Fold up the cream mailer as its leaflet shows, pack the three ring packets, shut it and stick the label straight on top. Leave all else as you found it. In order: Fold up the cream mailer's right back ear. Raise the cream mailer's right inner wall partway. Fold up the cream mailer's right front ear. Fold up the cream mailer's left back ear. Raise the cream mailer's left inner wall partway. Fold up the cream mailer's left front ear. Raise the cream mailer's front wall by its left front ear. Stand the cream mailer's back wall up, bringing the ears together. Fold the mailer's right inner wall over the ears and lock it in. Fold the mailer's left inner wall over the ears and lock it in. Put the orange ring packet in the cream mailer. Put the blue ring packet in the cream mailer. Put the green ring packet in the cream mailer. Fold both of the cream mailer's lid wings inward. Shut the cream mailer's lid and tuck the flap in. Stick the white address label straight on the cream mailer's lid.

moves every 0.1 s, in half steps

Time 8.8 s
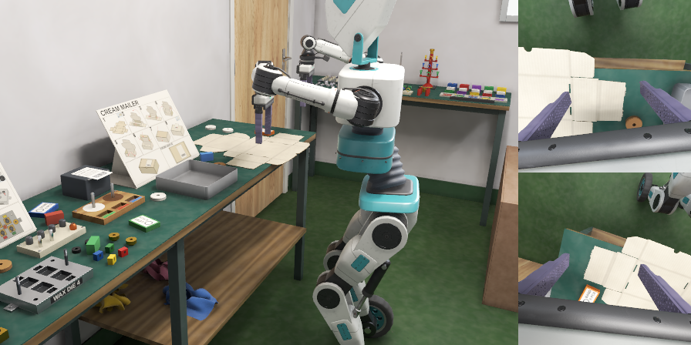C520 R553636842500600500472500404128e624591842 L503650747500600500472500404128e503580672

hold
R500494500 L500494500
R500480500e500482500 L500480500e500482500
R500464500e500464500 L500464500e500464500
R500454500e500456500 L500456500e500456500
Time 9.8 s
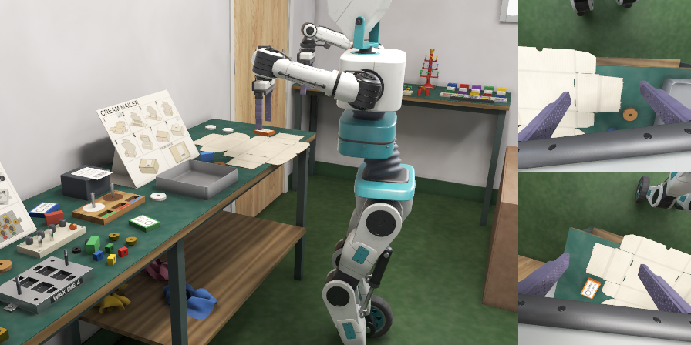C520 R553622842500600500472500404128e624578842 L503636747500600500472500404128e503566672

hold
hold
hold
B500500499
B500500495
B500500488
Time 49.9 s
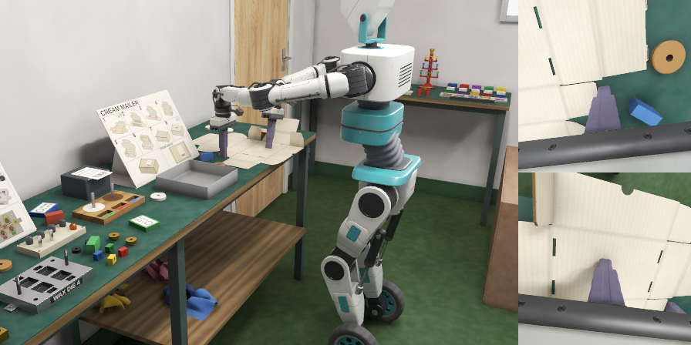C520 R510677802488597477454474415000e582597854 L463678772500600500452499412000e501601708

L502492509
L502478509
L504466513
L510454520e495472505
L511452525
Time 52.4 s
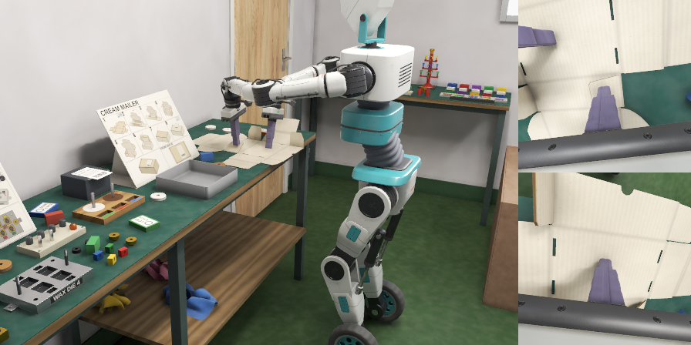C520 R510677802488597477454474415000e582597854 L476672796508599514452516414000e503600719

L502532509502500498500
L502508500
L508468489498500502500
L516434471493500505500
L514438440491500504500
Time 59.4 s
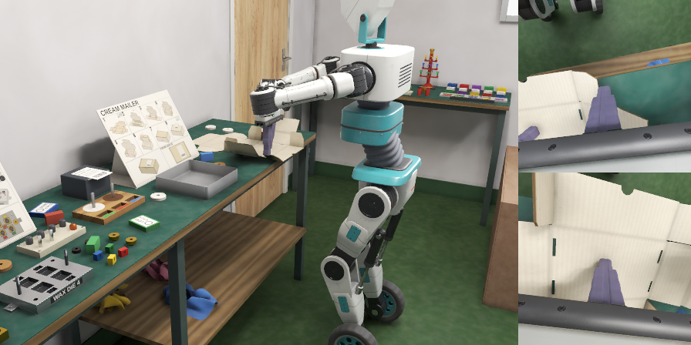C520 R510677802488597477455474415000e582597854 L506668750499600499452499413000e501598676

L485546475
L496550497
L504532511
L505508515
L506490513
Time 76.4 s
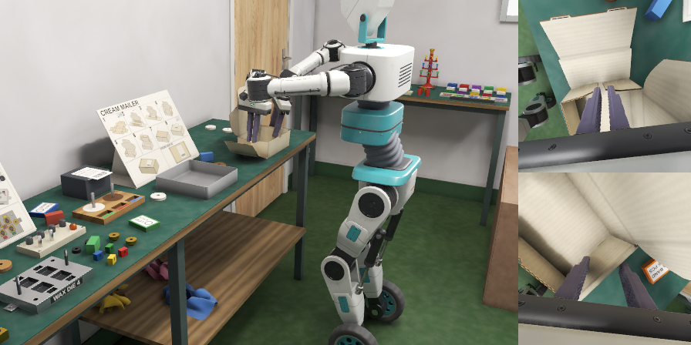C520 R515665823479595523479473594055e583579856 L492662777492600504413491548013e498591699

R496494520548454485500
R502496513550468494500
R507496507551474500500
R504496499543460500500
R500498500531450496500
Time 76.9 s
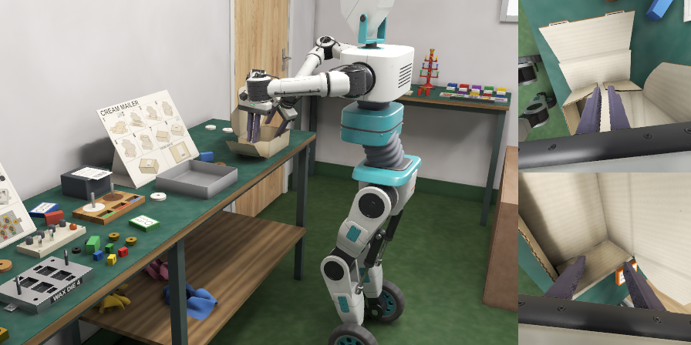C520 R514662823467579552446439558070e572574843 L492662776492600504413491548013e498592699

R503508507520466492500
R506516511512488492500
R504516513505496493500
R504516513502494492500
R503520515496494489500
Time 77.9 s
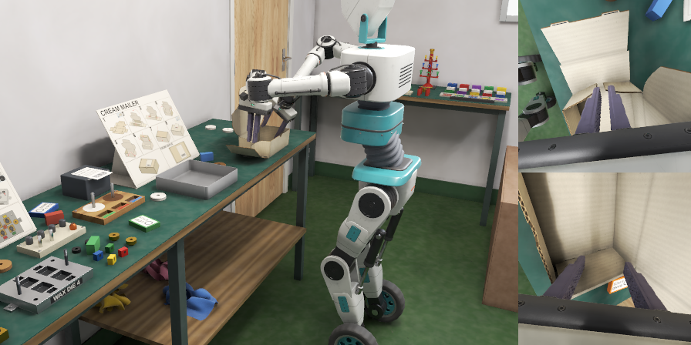C520 R512665824469582548431446548072e573574844 L492662777492600505413491548014e498592699

hold
L501520504501500496500
R513536507491502492500 L504520511505500493500
R507524507496500499500 L508522514508500491500
R500510508505498507500 L507524516507500493500
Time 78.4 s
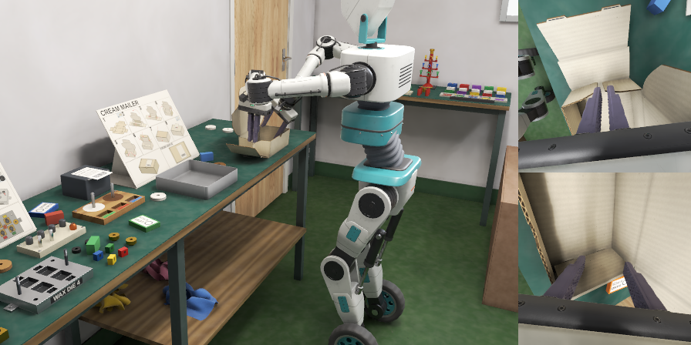C520 R511665824466580549433443547071e573574844 L493662778494599509413491548012e498593697

R500498508509502508500 L508526514507500495500
R502490511507508507500 L506526509505500495500
R504492513504504503500 L505526505
R506500513500496498500 L505528505
R507504516 L506528503
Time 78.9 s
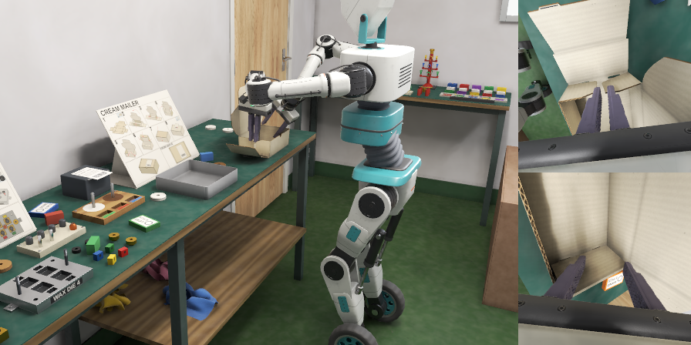C520 R512662824460576552436436544070e572573843 L494662781496599515412490547013e498594697

R506506520 L504526501
hold
R506508520
hold
hold
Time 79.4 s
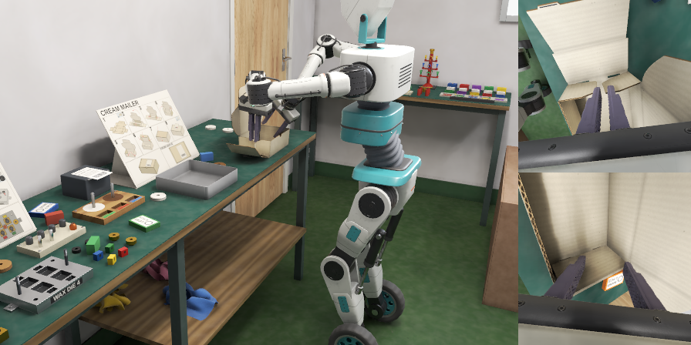C520 R512662825460576551437437544070e573572844 L494662782496599515412490547013e498594697

hold
R508504520
R510500524
R511502529
R510504531
hold
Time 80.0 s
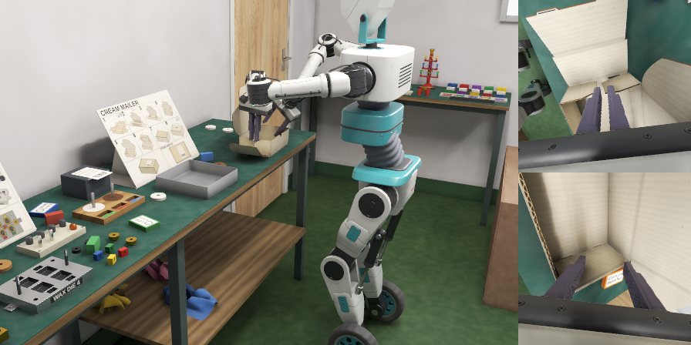C520 R513661826460576551437437545070e575571846 L494662782496599515412490547012e498594697

L501528494
hold
hold
R497510504500476490500e514484513
R492514490494454478500
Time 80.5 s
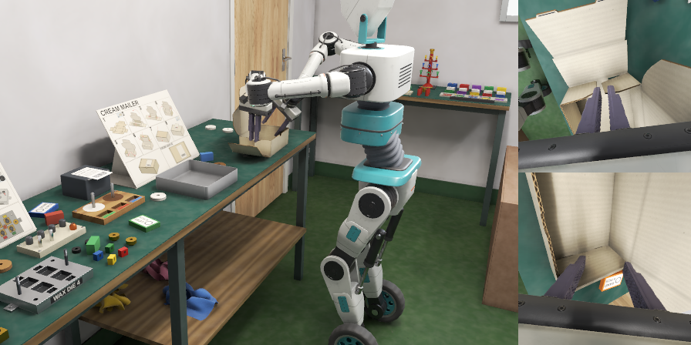C520 R512662825458579545428441537070e576570847 L494662782496599515412490547013e498594697

R496526489482462466500
R500540492474482456500
R503548496470498453500 L502526498
R507550497470504453500 L504526501
R509542498475504462500 L506526503
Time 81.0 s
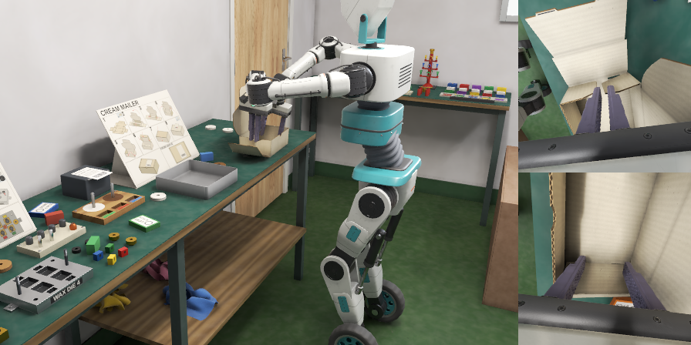C520 R513672823489598519409483538070e577574849 L494662783496599515412490547012e498594697

R508530502483504474500 L506526503
R510516512491504486500 L504526501
R510506522
R510502531500500500500
R510502533
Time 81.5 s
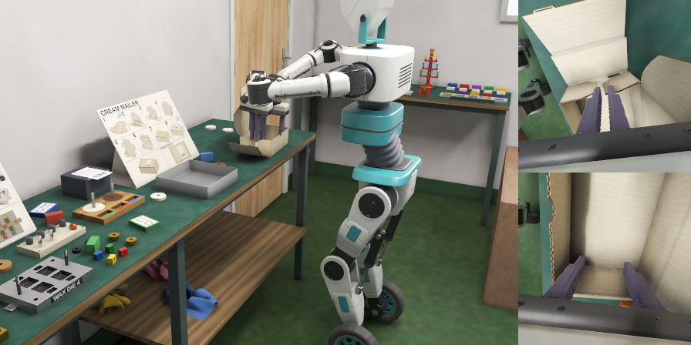C520 R515674825498599512409493540070e577579850 L495662783496599515412490547012e498594698

R509504526
L501526494
hold
hold
R503508517
R503512517
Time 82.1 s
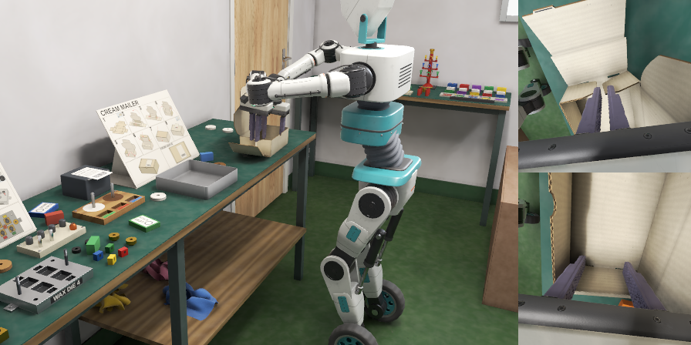C520 R515674825497599511408493540070e578579851 L495662784496599515413490547012e498594698

R503514517
R503512515
R500506508
R496500501506500501500
R490486500510498512500
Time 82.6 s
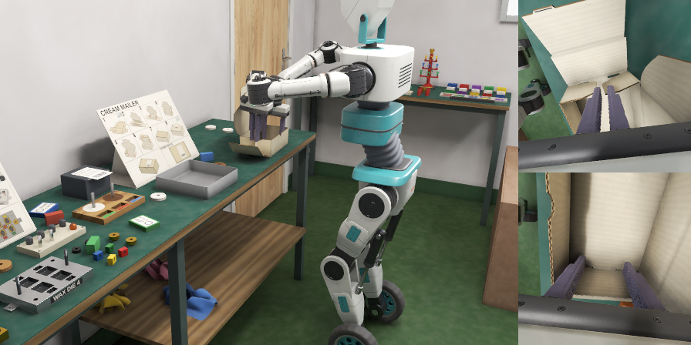C520 R515675825496599514408490539070e577579850 L495662784496599515413490547012e498594698

R485470501517498526500
R485462503525496538500
R485458503528494544500
R489462504528500544500
R491470506525510540500
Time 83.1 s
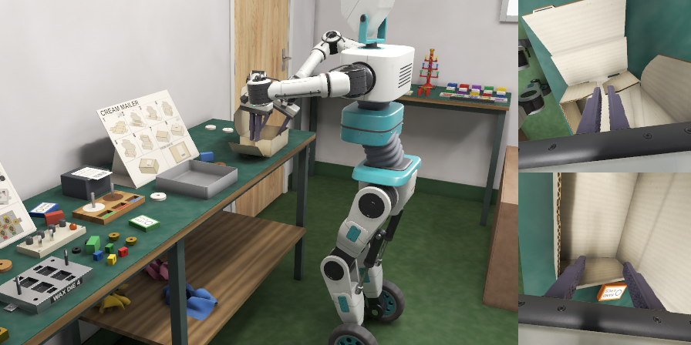C520 R512664826460584536419449530070e580569851 L495662784496599515413490547012e498594698

R494482511519528530500
R495492513511540518500
R498500510504528509500
R499502504502510502500
hold
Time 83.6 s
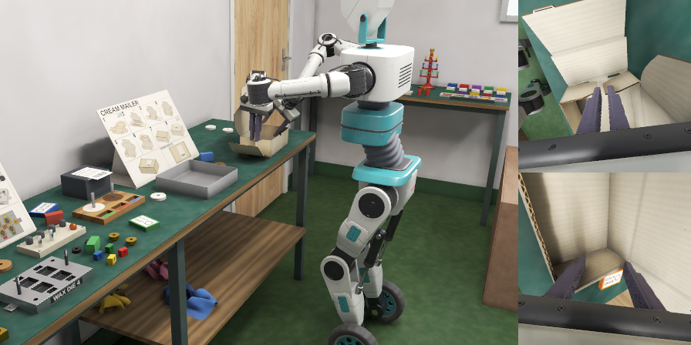C520 R511662828459575551435437541070e575571846 L495662784496599515413490547012e498594698

hold
hold
hold
R498504502
R495506503
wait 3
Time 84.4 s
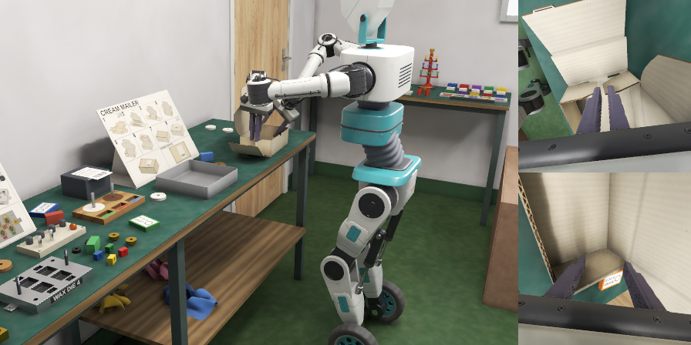C520 R511663828459576551434437541070e575571846 L495662784496599515413490547012e498594698

R502510509498496498500
R505518515497494495500
R502522519494494489500
R500526520493496484500
R500534522492500480500
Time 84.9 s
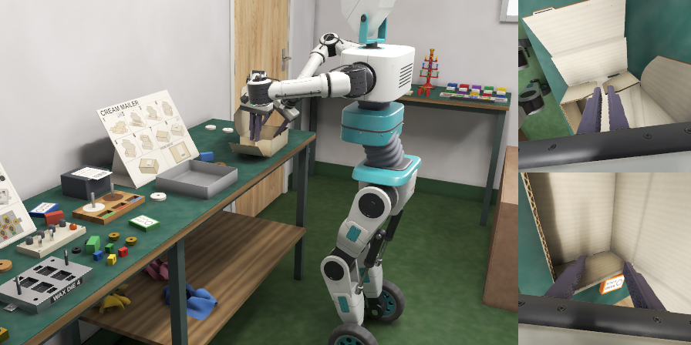C520 R511664828460580545430442541070e577571849 L495662783496599515413489547012e498594698

R498542522492502480500e500508502
R497542524493502484500
R497544524
hold
hold
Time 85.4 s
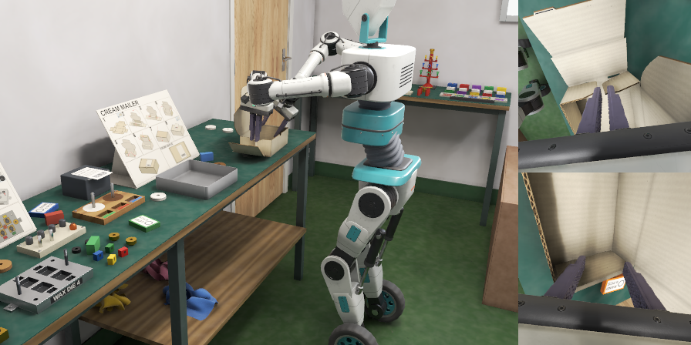C520 R511664828463582544427445542070e577570848 L495662783495599516413488547012e498594698

R495530517500508498500 L504478489479488492500
R491518513505514505500 L508432479469472490539
R495504505497510504500 L500406469482450499500
R503494496488502500500 L492408447499430506500
R507484495477492491500 L480442427508420510500e495470422
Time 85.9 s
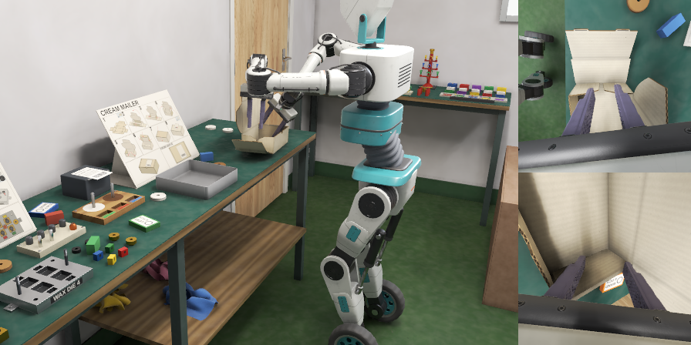C520 R510664830462579547434441545070e576571847 L495645775495600502401495513048e498585699

R511478494466484485500 L472478415511418508500e500486406
R513478494461480482500 L469498410511418506500e507498402
R514478492463480483500 L465506410513418507500
R516480493467480479500 L462530413515422505500
R517486495471478472500 L461554419515426505500
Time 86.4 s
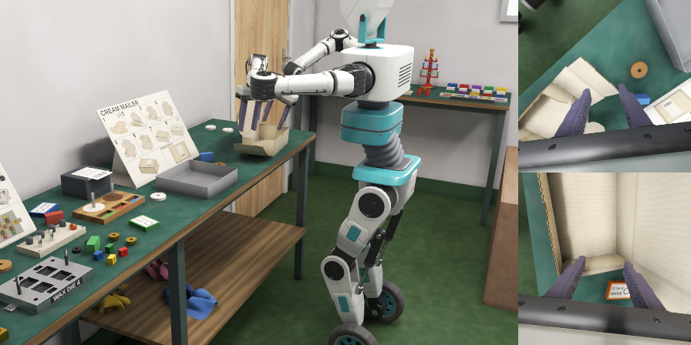C520 R514657828471595512418469548070e591567860 L486645751484598507421491439051e501586671

R519490498474478468500 L464570434515434505500
R519494498477478471500 L469580449515444505500
R513508498484486478500 L476590465513458505500
R505524497492496486500 L485588483509470504500
R500532498498500491500 L498554508506484503500
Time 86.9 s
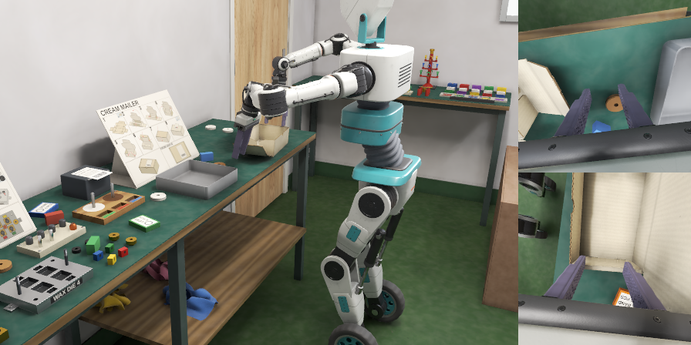C520 R517658827493599492408497538070e590572861 L478667738475596510460499409051e508594658

R500530500497500493500 L509512526e490504520
R502528502499500496500 L512482535509502498500e494494509
L511468537516506493500e502490492
L513466539522508490500
L515464548527508487500
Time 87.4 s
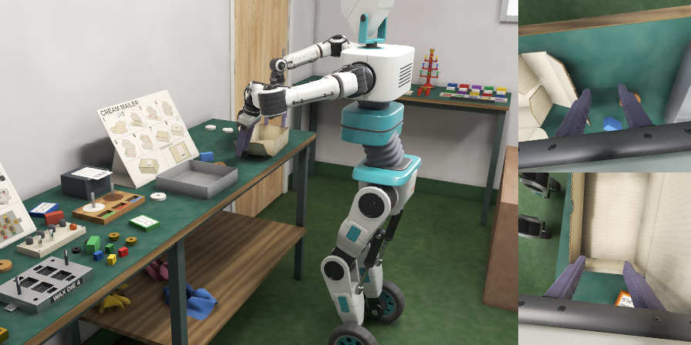C520 R517659827496600491408500538070e588574859 L482663747479595522459512410051e507594658

L517470556527508487500
L520478563529510487500
L523490570529510487500
L525498572527508489500
L526504574527508489500
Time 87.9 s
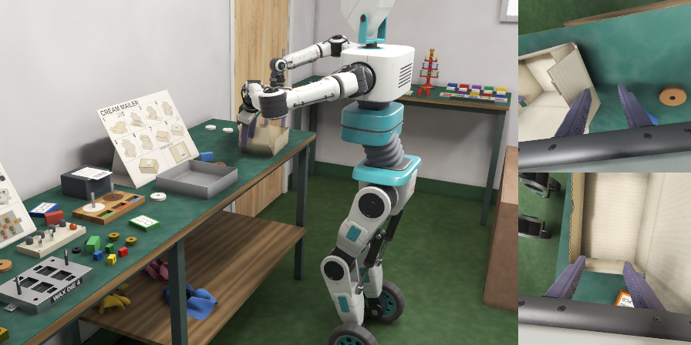C520 R517659827496600491408500538070e588574859 L488657764492587548454540420051e507596659

L527512572522508490500e491516525
L527518569513504494500e487516536
L527520562500502498500
L525524552485498503500
L519528536469496512500
